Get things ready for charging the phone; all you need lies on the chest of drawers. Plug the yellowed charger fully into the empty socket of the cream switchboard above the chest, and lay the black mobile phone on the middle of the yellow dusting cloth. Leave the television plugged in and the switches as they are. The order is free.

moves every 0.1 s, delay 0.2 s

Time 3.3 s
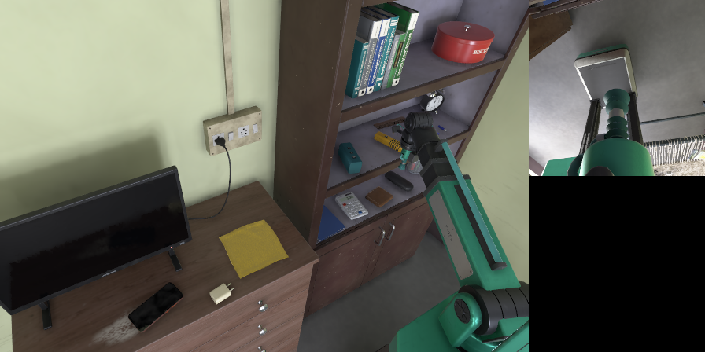C543 R627708484500600500587500549040e629667460

hold
R495501496
R488502489
R478504480500499500500
R467506471
R461507467500499500500
R458507467
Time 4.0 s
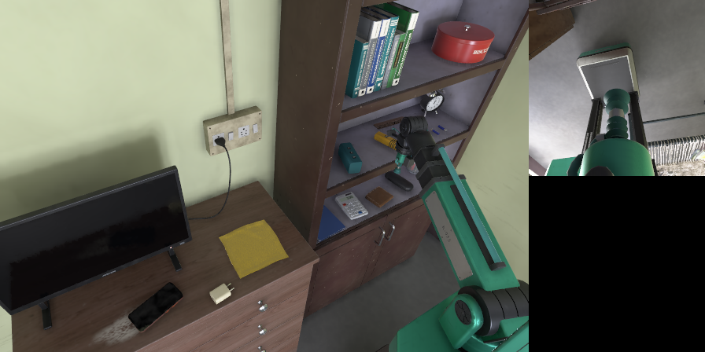C543 R620710478500600500587500550040e625668456

R456506467500499500500
R455506468
R455506469500499501500
R455506470500498501500
R454506471
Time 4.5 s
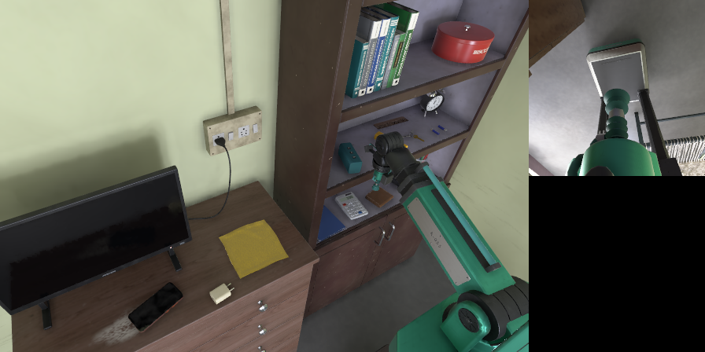C543 R596713460501600500586499551040e607671439

R452506472
R453506473499499501500
R451506473
R451505475500499500500
R450505475500499500500
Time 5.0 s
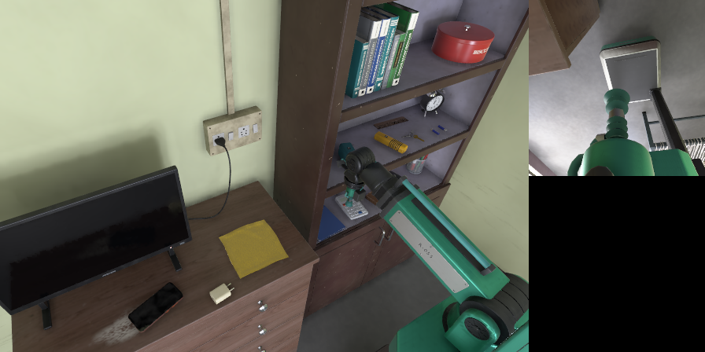C543 R571717444500600500585500553040e587674426

R450505475
R451505476499499501500
R450505477500498501500
R449505478
R449504478500499500500
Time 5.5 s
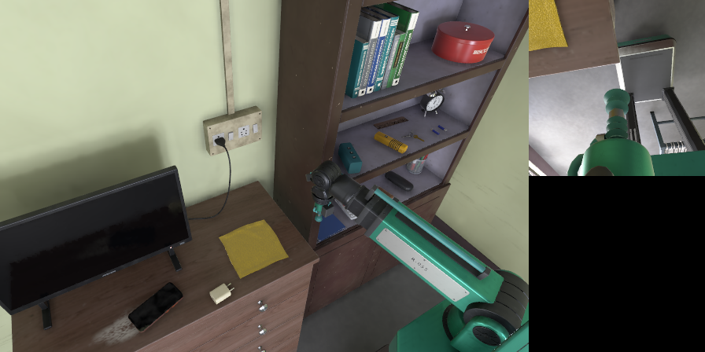C543 R544719431500600500584500555040e565676416

R450504478499499500500
R450504478499499501500
R449505479500499501500
R449504479500498500500
R449504478
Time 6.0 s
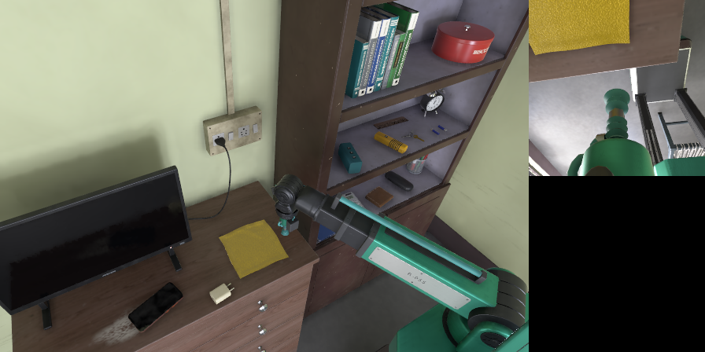C543 R517722419500600500583500556040e541678407

R449504478
R450505478500499501500
R450505479
R450504479499499500500
R450504479499499500500
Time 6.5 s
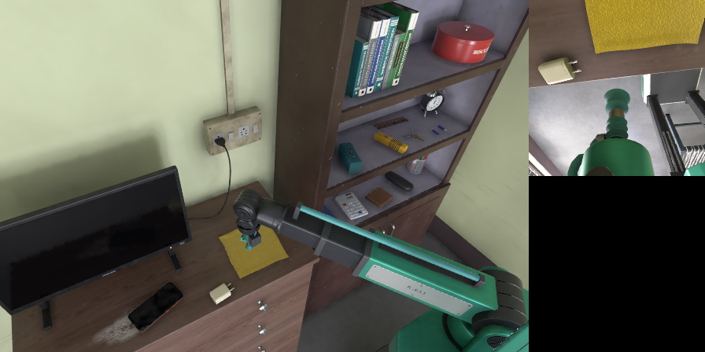C543 R489724406500600501581500558040e515679398

R450505478500498500500
R450506478
R450506479500499501500
R450507479
R450508478499499500500
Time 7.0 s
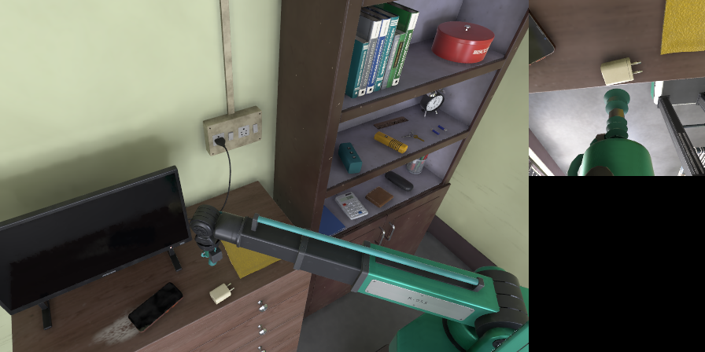C543 R462727394501600500580499560040e489681389

R449510478500498500500
R449512478
R453515480500499500500
R456518481
R467520486499499501500
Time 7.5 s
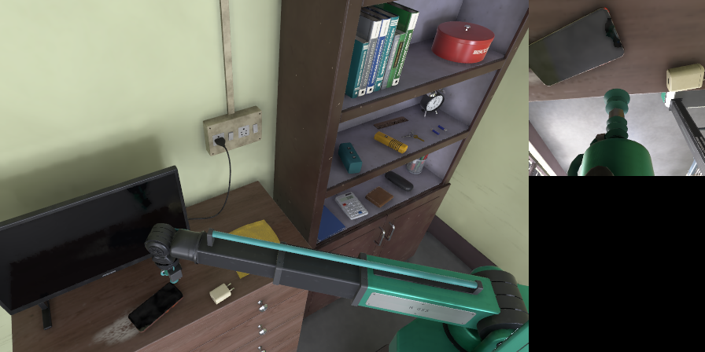C543 R435733383500600501578499562040e462685379

R481519491
R492514496500499500500
hold
hold
hold
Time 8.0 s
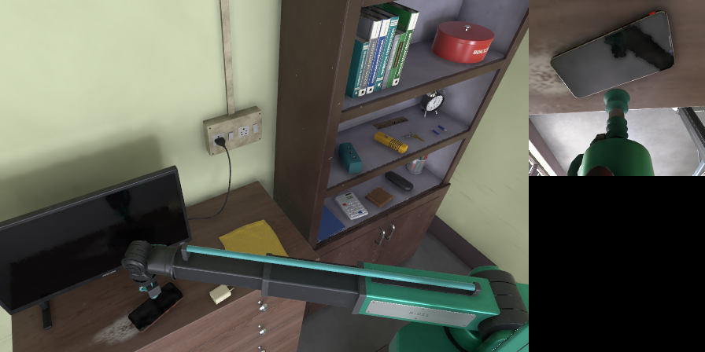C543 R422742377500600500577500563040e447694374

hold
R499501500500500500460
R498508501
R497517501
R496526501
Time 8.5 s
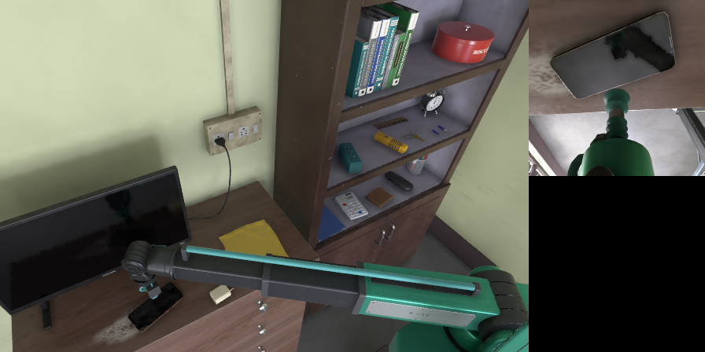C543 R422742377500600500577500563040e447694374

R496531501
R497529501
R499521501
R500515500
R500510500
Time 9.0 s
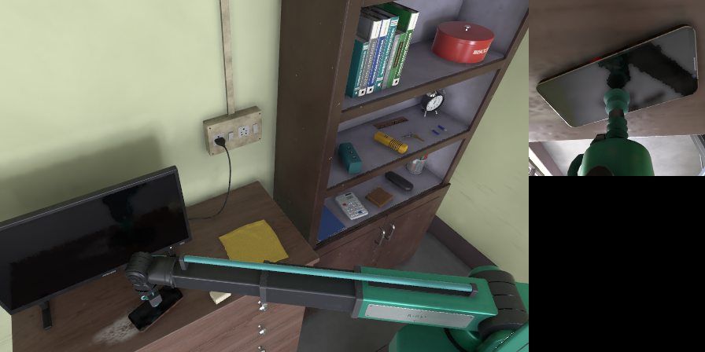C543 R421756378500600500577500563000e445706374

R500504500
hold
hold
R500493500
R501482501
R506467504
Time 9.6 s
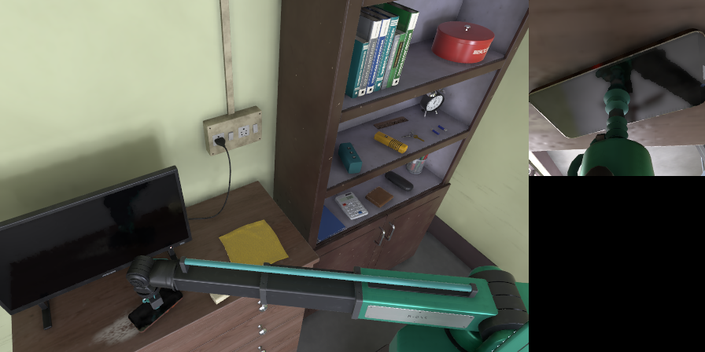C543 R421759378500600500577500563000e445709374

R513458509
R524465518
R534476526
R540489531
R542496532
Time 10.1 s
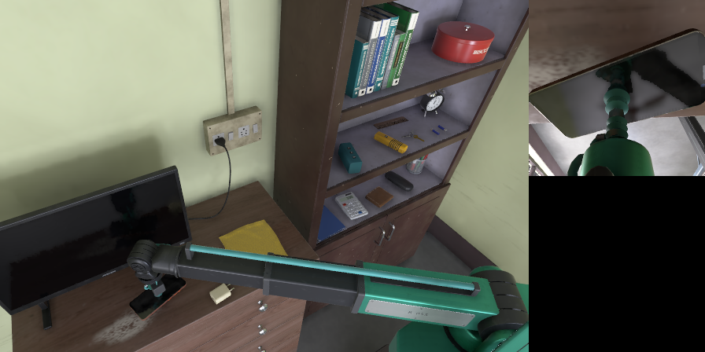C543 R426744382500600500577500563000e451696378

R543500533
R544500533
R543501533
R543501533
R542500532
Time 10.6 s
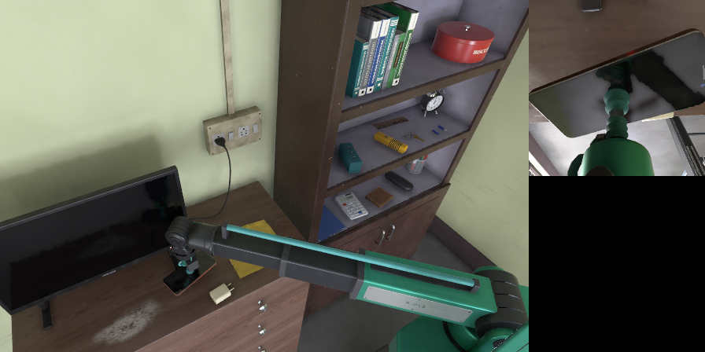C543 R448741399500600500577500563000e472694393

R542500533
R543500533
R542500532
R542501532
R542504532
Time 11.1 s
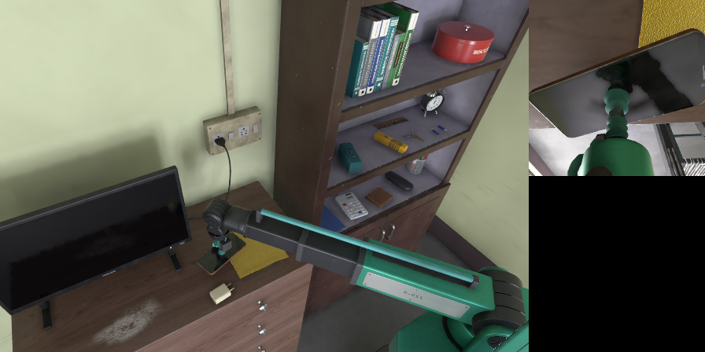C543 R471742417500600500577500563000e495694408

R537515529
R531526524
R520530515
R510528507
R503521502
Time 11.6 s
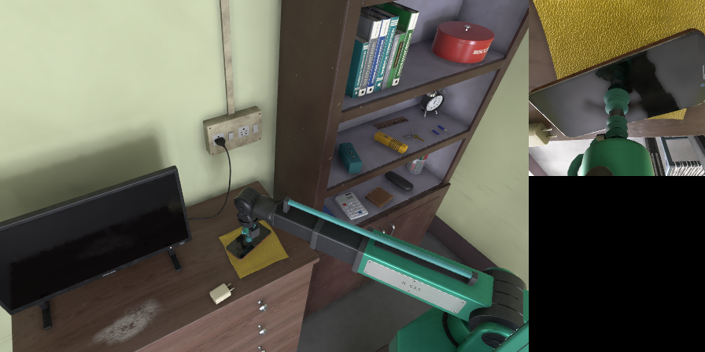C543 R492748433500600500577500563000e513700421

R500513501500500500530
R500506500
R500502500
hold
hold
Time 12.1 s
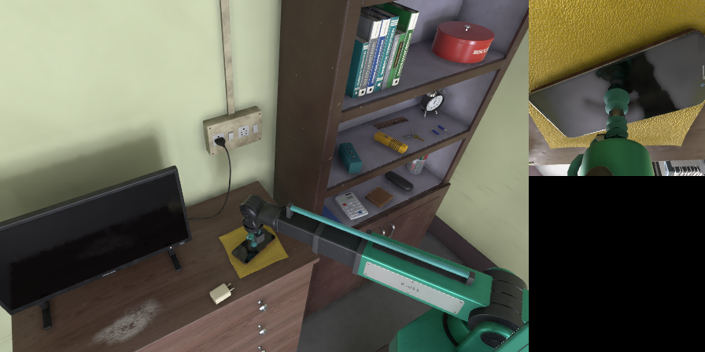C543 R494758435500600500577500563000e516708422

hold
hold
hold
hold
hold
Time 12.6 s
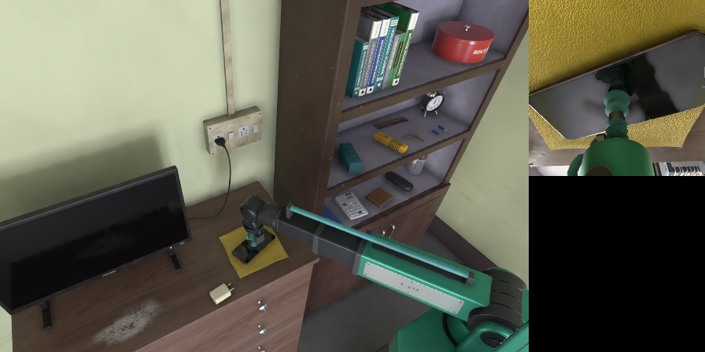C543 R494758435500600500577500563040e516708422

R500490500500501500500
R499478499500502500500
R497465495500505500500
R493459488500507500500
R485470473500508500500
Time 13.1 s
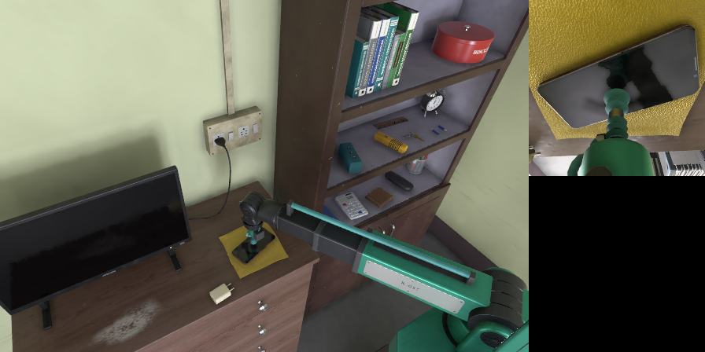C543 R494752434500600500579500561040e516704422

R477484459500508500500
R474496451500508500500
R473502451500507500500
R473504451500507500500
R473504452499506500500
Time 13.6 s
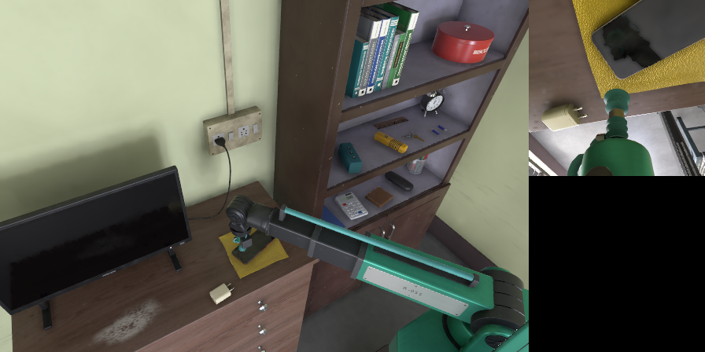C543 R484741415500600500587500549040e508694408

R474504453499506501500
R476504456500506501500
R482503466500505500500
R487501477499503500500
R493500489
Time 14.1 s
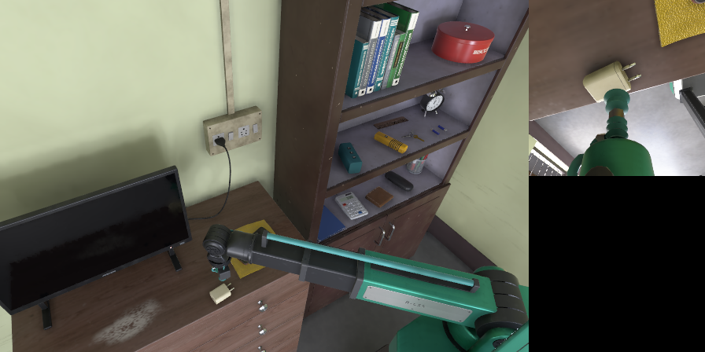C543 R470743391500600501592500539040e496695386

R498500497
R501500500500500500500
R501500500
R500501500500500500460
R500506500
R500512500
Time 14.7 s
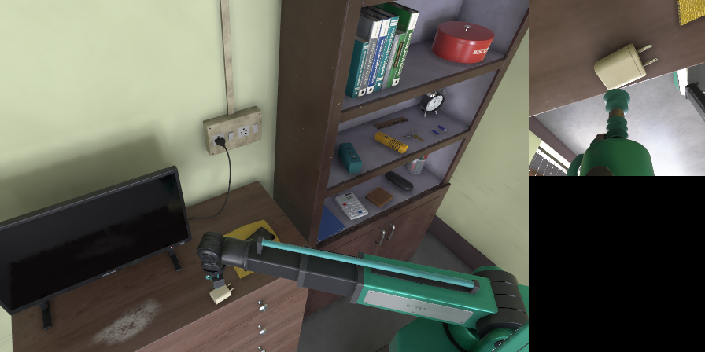C543 R468744386500600500593500537040e492696381

R500517500
R499520500
R500517500
R500513500
R500510500
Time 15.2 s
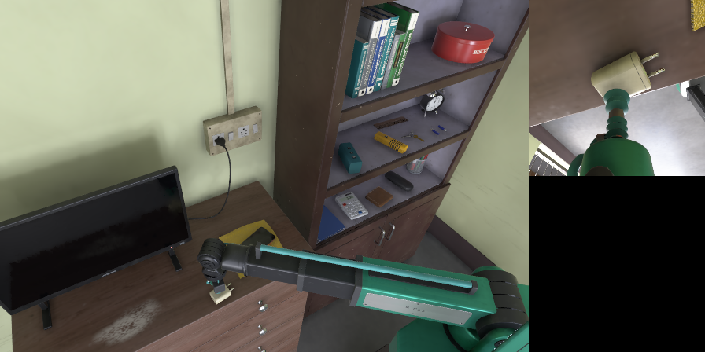C543 R468752386500600500593500537000e492702381

R500508500
hold
hold
R500491500500499500500
R500479501500496500500
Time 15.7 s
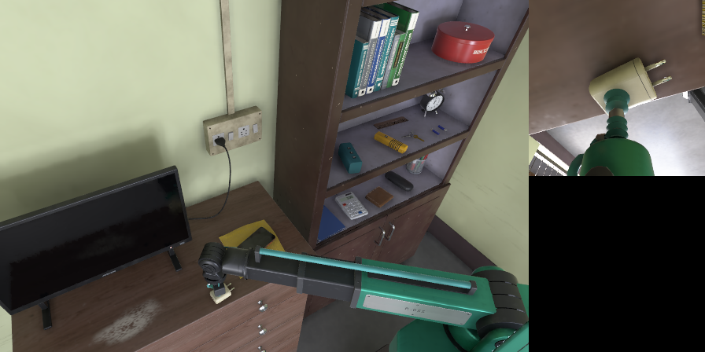C543 R468755386500600500593500537000e492706381

R502465503500490500500
R503456507500485500500
R508454518500482500500
R512458531500482499500
R516465540500482499500
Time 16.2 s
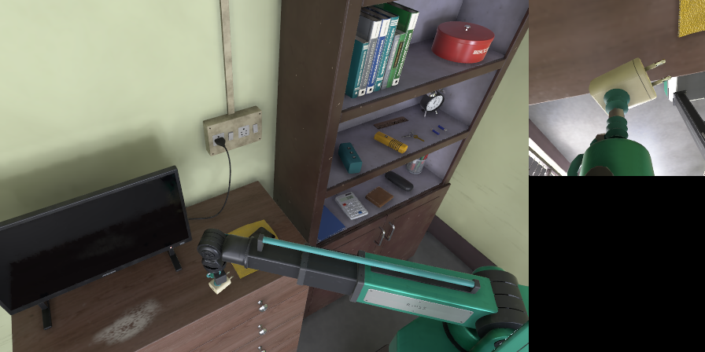C543 R469739388500600500585501552000e493694382

R517469544501483500500
R518473545501483500500
R518474544500484500500
R518474545500484500500
R519474546501484500500
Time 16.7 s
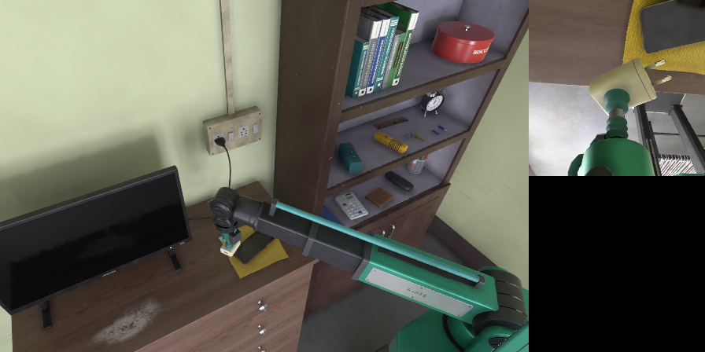C543 R477722410500600500564500577000e500678400

R518474546501484500500
R518474545500484499500
R518474546500484499500
R518474545501484500500
R519474546501484500500
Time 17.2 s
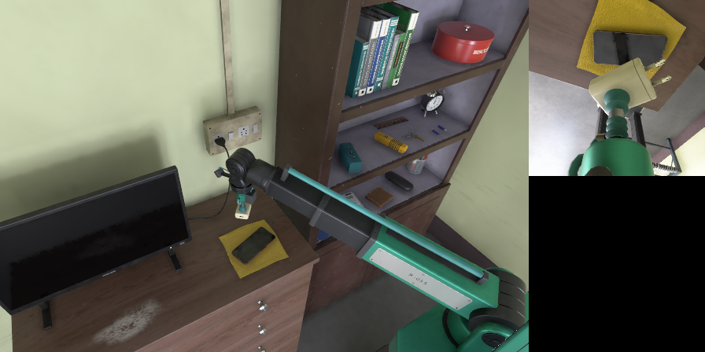C543 R487708435500600499539501592000e508666421

R519474546500484500500
R518474547500483500500
R516474547500483500500
R511476548501483500500
R505479550501483500500
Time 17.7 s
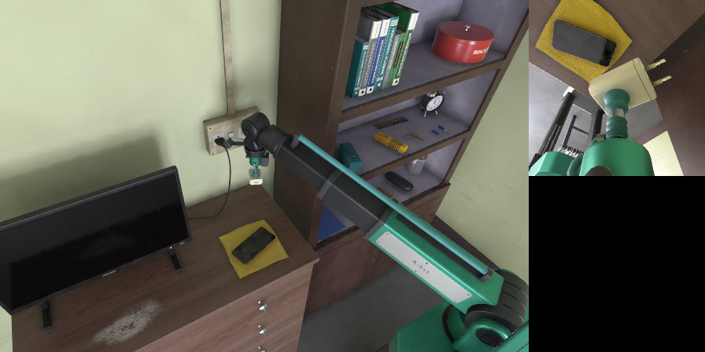C543 R497694460500600499509501600000e515654443

R497482549500483500500
R490486545500484500500
R488491535501488500500
R490495523501492500500
R495497512
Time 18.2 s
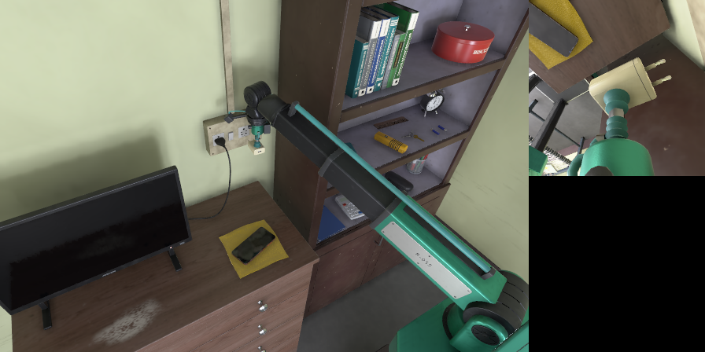C543 R496684485500600499479501598000e514644467

hold
R500500500
hold
R499500501
R496500505
R493499509
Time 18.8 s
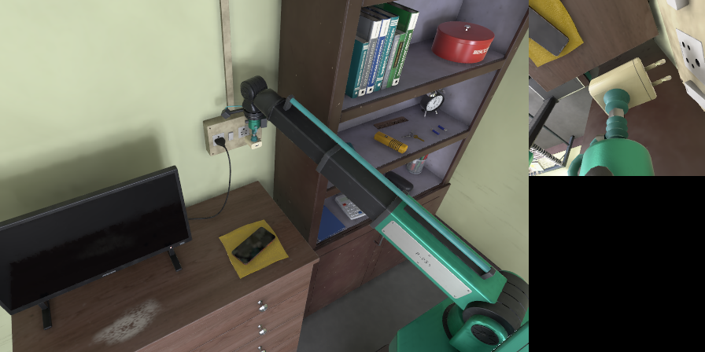C543 R494683489500600500474500597000e512642473

R493499509
R495500508
R497500506
R498500505
hold
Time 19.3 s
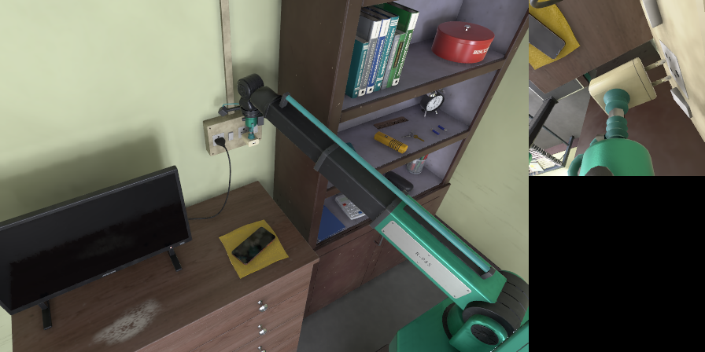C543 R491683493500600500475500597000e509642476

hold
R500499500
hold
hold
R499501502
R498501504
